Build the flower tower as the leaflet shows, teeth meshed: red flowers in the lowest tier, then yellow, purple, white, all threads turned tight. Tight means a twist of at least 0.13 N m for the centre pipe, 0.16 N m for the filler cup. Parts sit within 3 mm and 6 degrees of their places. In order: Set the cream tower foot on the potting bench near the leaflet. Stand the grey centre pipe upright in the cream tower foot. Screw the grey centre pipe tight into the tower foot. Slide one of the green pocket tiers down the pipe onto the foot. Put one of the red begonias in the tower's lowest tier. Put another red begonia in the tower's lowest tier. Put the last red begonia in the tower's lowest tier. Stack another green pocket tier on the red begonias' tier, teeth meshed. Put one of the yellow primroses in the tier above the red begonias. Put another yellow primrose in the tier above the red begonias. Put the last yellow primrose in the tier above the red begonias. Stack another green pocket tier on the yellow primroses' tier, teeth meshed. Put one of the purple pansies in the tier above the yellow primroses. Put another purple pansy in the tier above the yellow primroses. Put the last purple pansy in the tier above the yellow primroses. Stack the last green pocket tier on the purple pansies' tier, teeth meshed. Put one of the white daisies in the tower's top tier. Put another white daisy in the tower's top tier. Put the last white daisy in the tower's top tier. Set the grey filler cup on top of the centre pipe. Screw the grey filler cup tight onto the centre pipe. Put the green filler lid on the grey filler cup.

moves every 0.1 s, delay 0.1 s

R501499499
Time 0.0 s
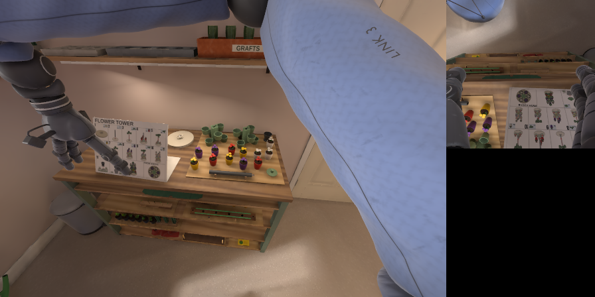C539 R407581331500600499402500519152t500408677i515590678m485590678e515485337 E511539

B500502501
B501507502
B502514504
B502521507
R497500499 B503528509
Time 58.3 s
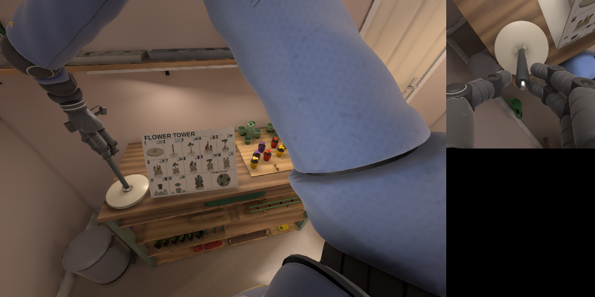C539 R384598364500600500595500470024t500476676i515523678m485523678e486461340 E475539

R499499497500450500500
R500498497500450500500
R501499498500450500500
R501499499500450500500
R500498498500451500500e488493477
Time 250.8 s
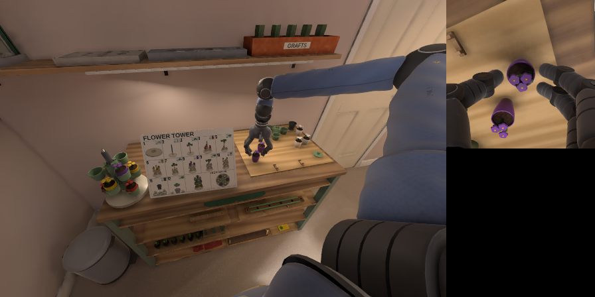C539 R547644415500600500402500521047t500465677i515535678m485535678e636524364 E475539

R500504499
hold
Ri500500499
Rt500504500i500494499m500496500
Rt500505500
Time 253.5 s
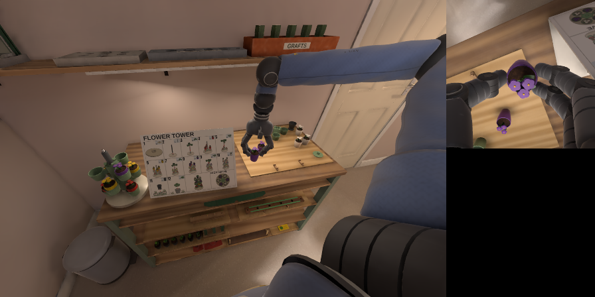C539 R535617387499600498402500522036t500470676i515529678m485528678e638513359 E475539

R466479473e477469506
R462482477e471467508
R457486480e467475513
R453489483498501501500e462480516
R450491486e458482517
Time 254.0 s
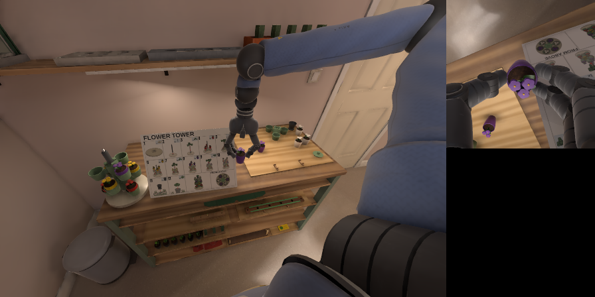C539 R517609376500600497403501522036t500470676i515529678m485528678e624499363 E475539

R448493488e454485518
R446493490e452487517
R446493492e452488515
R446493492500501501500e452490513
R446492493e452491511
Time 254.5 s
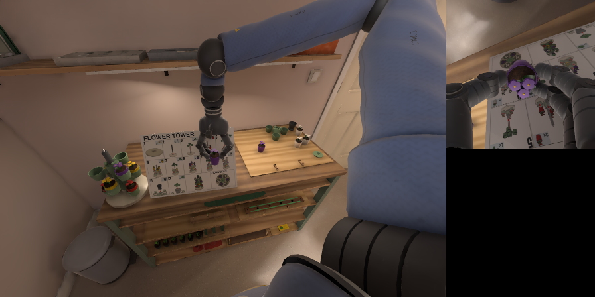C539 R489605370500600496403501523036t500470676i515529678m485528678e596488372 E475539

R446491494e452492509
R446491497e452494508
R446491498e452495506
R447491498e454496504
R446490499e454497502
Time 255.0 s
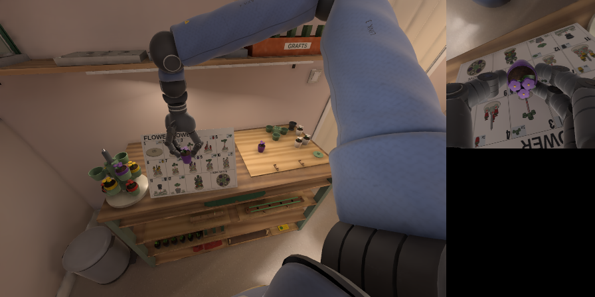C539 R457601369500600495403501524036t500470676i515529678m485528678e561481377 E475539

R446490499e453497500
R447490499501501501500e453498499
R448491500e454499497
R449492501e454500495
R449493502e454502494
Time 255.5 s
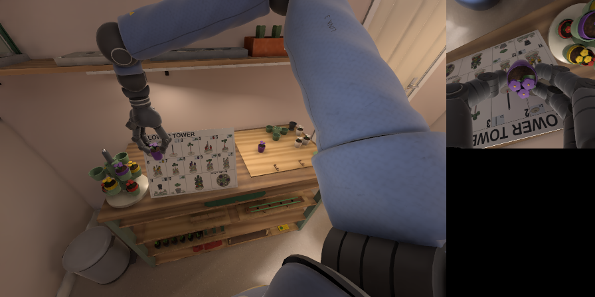C539 R430597369500600496403501525036t500470676i515529678m485528678e539479375 E475539

R448496505e452504493
R449499507e452506492
R449502510502501500500
R451505513503501500500
R453506513503500501500
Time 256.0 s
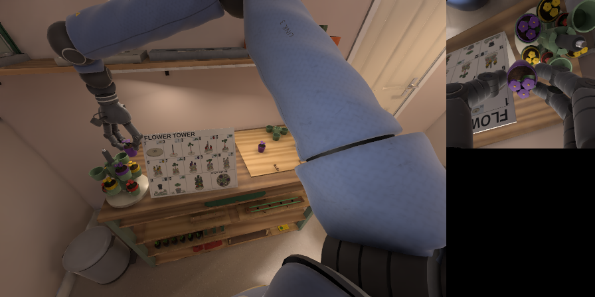C539 R399597375501600497403501526036t500470676i515529678m485528678e506482369 E475539

R459506512503500501500
R472503509e470507489
R484501505502500500500
R493499502
R498499499
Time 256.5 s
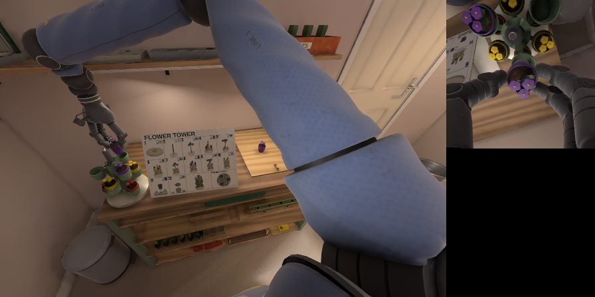C539 R385599380501600499403501526036t500470676i515529678m485528678e492485363 E475539

R500500499501500501500
hold
hold
R499504498
R499510498t500507498i500493498m500494498
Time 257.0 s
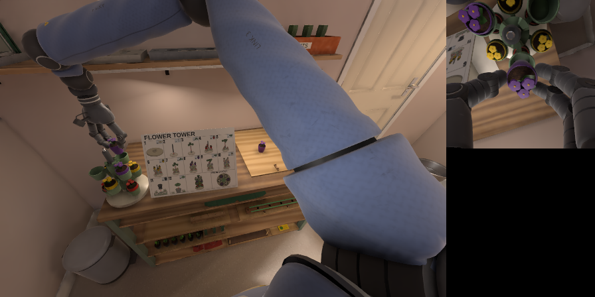C539 R385600380500600500403500526036t500470676i515529678m485528678e492485364 E475539

R499517499m500495498
R499520499501500500500t500506499i500494499
R500519499
R500515499t500506499m500496499
R500509499i500495499
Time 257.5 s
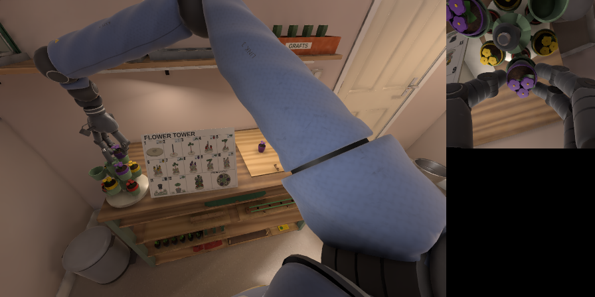C539 R385609380500600501403500526036t500469677i515529678m485528677e491490366 E475539

R500504498t500505499i500496499m500497499
R500502498t500502500i500499500m500499500
Rt500499500i500501500m500501500
R499499499t500498500i500502500m500502500
Rt500497500i500503500m500504500
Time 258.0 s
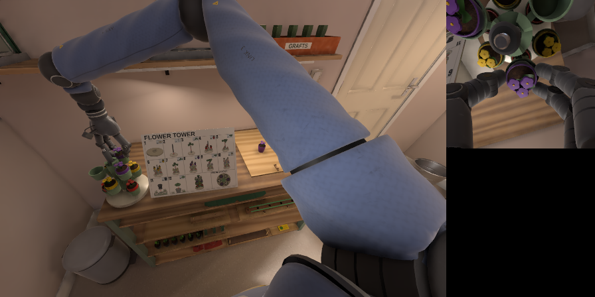C539 R385612380500600501403500526039t500468677i515530679m485529677e491493368 E475539

Rt500496500i500504500m500505500
Rt500495499i500506499m500505500
hold
Ri500502500
Rm500501500
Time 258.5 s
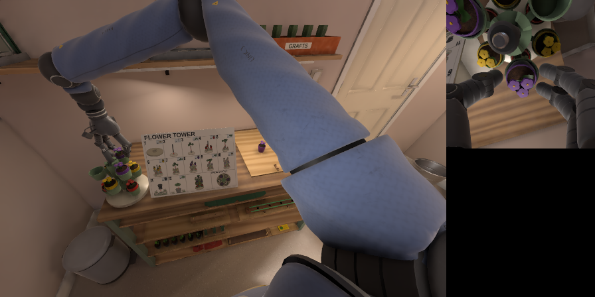C539 R385612380500600501403500526051t500462676i515536678m485535678e491493368 E475539

hold
Rt500501500
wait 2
R500492498t500499500i500501500m500502500e499496498
R501484498e501491496
R505475496e506487496
R511470494e513485497
R524468491500501500500e525481501
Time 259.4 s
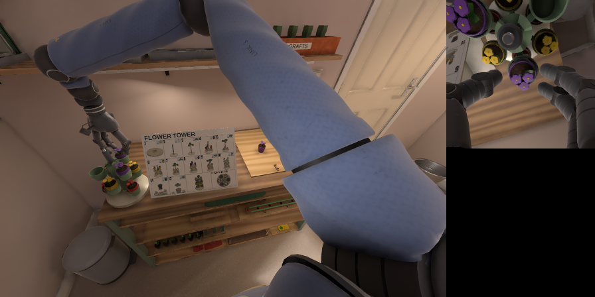C539 R386606379500600501403500526052t500462676i515536678m485537678e492488366 E475539

R536471487e536481505
R543475485500501500500e542482506
R545479485500501500500e543485506
R546484486e543489507
R547490488500501499500e543493508
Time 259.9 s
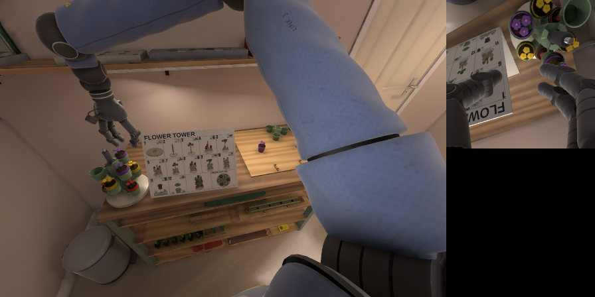C539 R408590373498600502404498527053t500462676i515537678m485537678e519476369 E475539

R549497491e545497508
R551502492499501499500e546501509
R552505493499501499500e547503509
R552506494499501499500e546504507
R553507494499501499500e548506506
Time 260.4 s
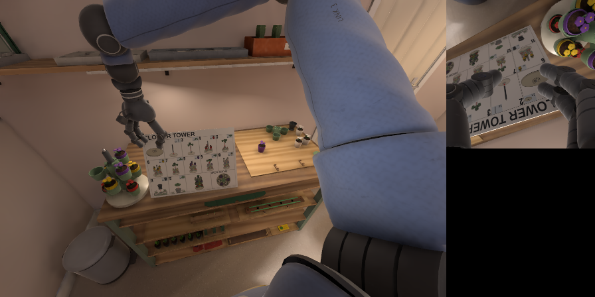C539 R436591368498600502404498529053t500462676i515537678m485537678e546475373 E475539

R552507494499501499500e547507504
R552507495e547508502
R552507496500501499500e549509501
R551507497500502499500e549510499
R551507498e549511497
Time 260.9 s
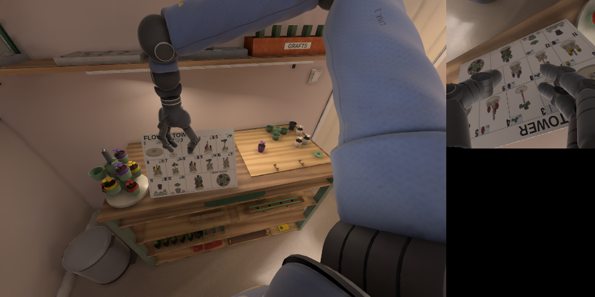C539 R462595367498600502405498530053t500462676i515537678m485537678e568478374 E475539

R551507500499501499500e551513495
R551507502e552515494
R551508503500501499500e551518492
R552509505e552520490
R552509506500501499500e552521487
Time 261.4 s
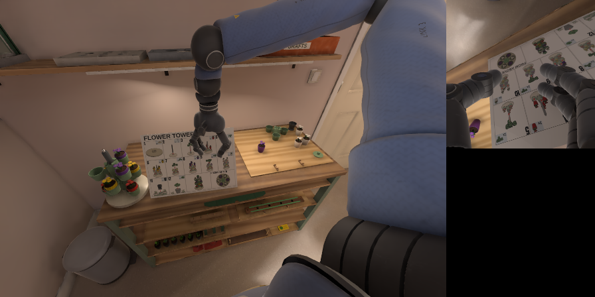C539 R494600368498600502406498533053t500462676i515537678m485537678e603487369 E475539

R550508507500502499500e550522486
R548509509e548525485
R546510513500501498500e545525485
R543511517e539528487
R538512521500501499500e535526487
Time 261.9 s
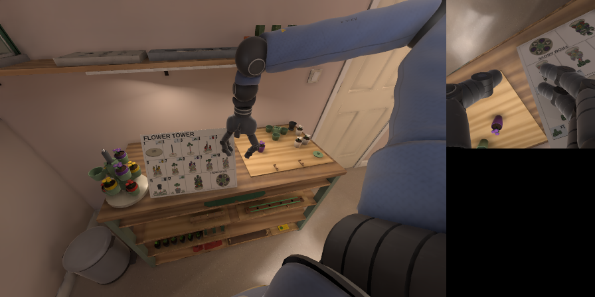C539 R519605373498600501406498535053t500462676i515537678m485537678e625498362 E475539

R535514527
R532514531
R526515535501501498500
R524516540e506514500
R521517543501501499500e504511501
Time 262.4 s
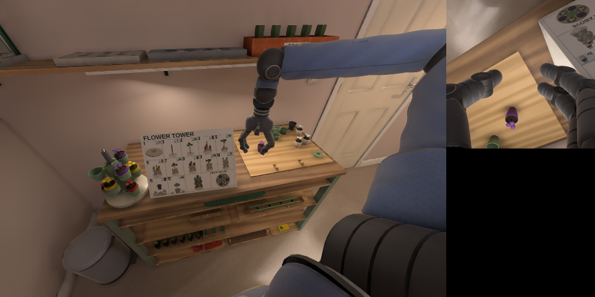C539 R539615391499600500407499536053t500462676i515537678m485537678e640512357 E475539

R520517545e501511503
R520517544e498510505
R519517545501501499500e496509507
R519517545e493508509
R519517545e491507510
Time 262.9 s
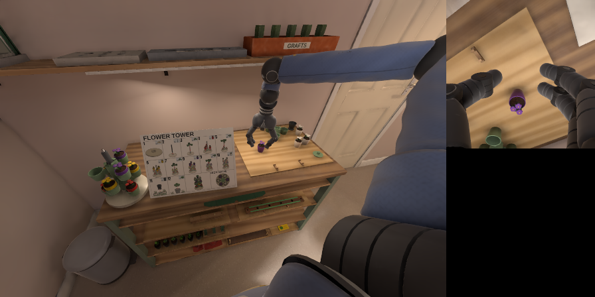C539 R550626416499600499407500537053t500462676i515537678m485537678e638516360 E475539

R518516542e491506510
R515513537
R511509527
R506504516501500500500
R502501508
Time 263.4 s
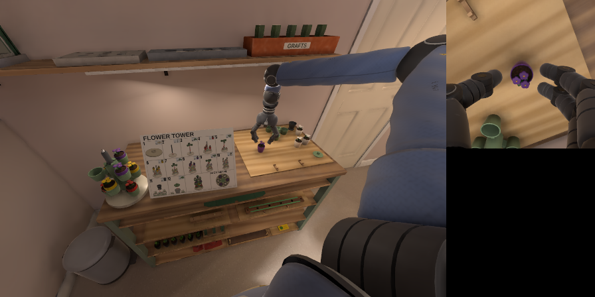C539 R559634435500600499407500537053t500462676i515537678m485537678e635519363 E475539

hold
hold
hold
hold
hold
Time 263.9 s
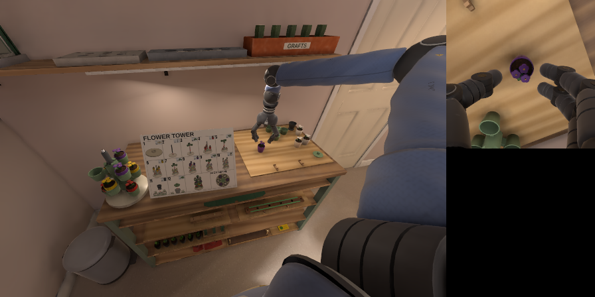C539 R559635437500600500407500537053t500462676i515537678m485537678e634519364 E475539

R499497499
hold
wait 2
R499503499
R499508499t500502500i500498500m500498500
R500514499t500503500
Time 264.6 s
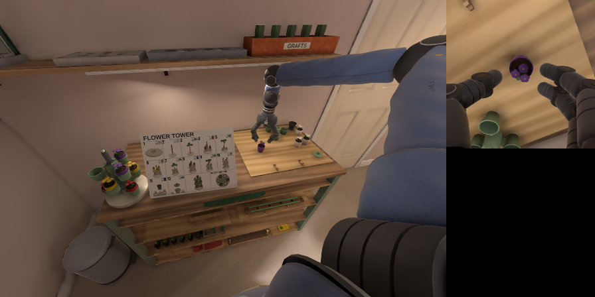C539 R559635437500600500407500537053t500462676i515537678m485537678e634519364 E475539

R500518499t500502500
R499517499501501500500t500502500i500497500m500498500
R499513498t500499500i500500499m500500501
R499507498t500499500i500501500e501511502
R499503499t500499500i500501500e501512502
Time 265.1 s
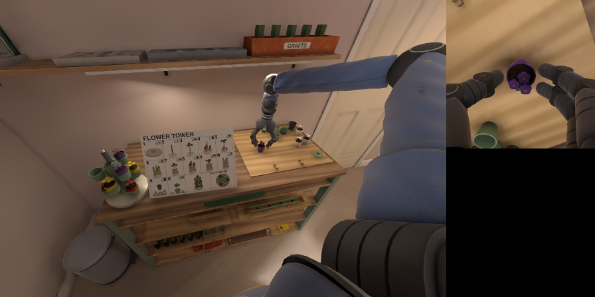C539 R559644437500600500408500538048t500464676i515534678m485535678e633523365 E475539

Re500508502
R500499499
hold
Rt500504500i500496500m500495499
Ri500495500m500494499
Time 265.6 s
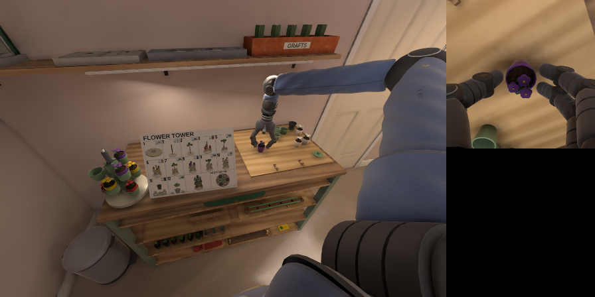C539 R559646437500600500408500538048t500464676i515534678m485535678e634526366 E475539

Rt500505500i500495500m500494500
Rt500504500i500495500m500495500
Rt500504500i500495500m500495500
Rt500500501i500499500m500499500
Rt500503499i500498499m500498499
Rt500507498i500496499m500496499
Rt500510497i500494498m500494498
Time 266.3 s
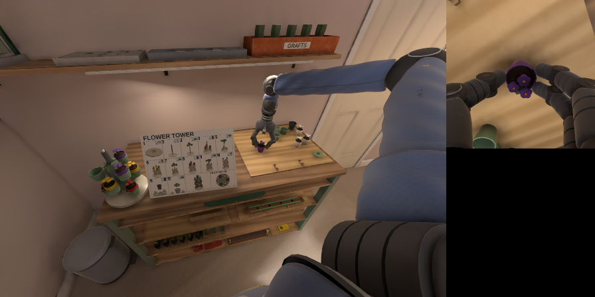C539 R559645437500600500408500538038t500468677i515529678m485529678e634526366 E475539

hold
Ri500493498m500493498
hold
hold
R499486496
R497475492
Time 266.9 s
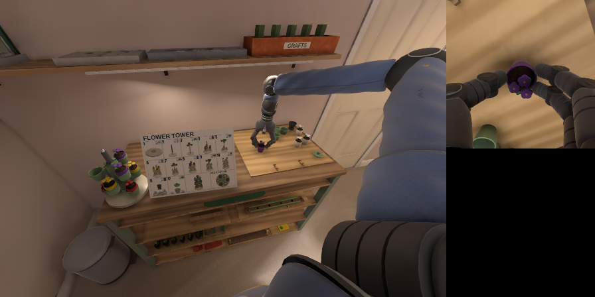C539 R559645437500600500408500538036t500470676i515528678m485528678e634526366 E475539

R490473478
R484477463499500500500
R480478456498501500500e506493493
R480480455
R479480454
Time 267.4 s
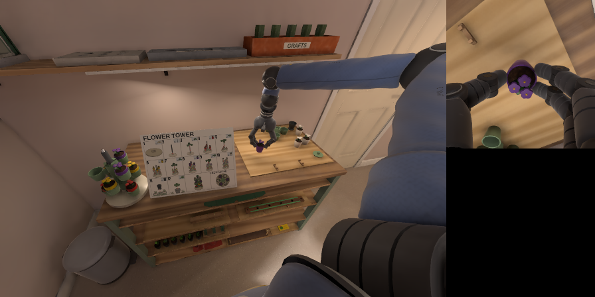C539 R551631419500600500408500539036t500470676i515528678m485528678e639522361 E475539

R480480453
R479480453498501500500e501493497
R479480454497501500500e499491498
R477479454e498491499
R477481455498501500500e495488500
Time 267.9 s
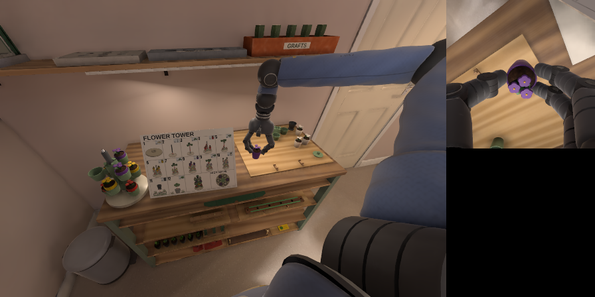C539 R541622396500600499408500540036t500470676i515528678m485528678e640518359 E475539

R474482459e489476501
R471483461e483472503
R467485464498501500500e479478508
R463486467e475482512
R460488471e470481514
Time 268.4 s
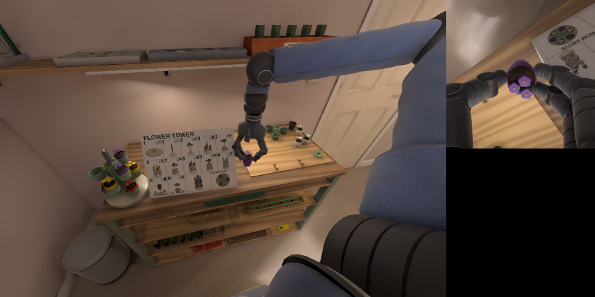C539 R526613375500600498409501542036t500470676i515528678m485528678e631505361 E475539

R456490474498500501500e465481515
R453491477498501501500e460482516
R450491478499501501500e455482516
R449492478e453484515
R450492479e453486513
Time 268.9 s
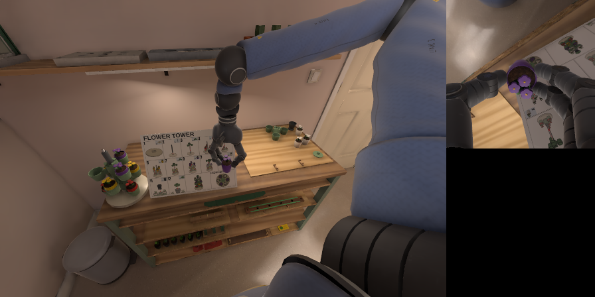C539 R501608362501600497409502542036t500470676i515528678m485528678e608492370 E475539

R450491480499501501500e453487512
R449492480e452489510
R449493481e451491508
R449493482500501501500e452492507
R449492483e451493505
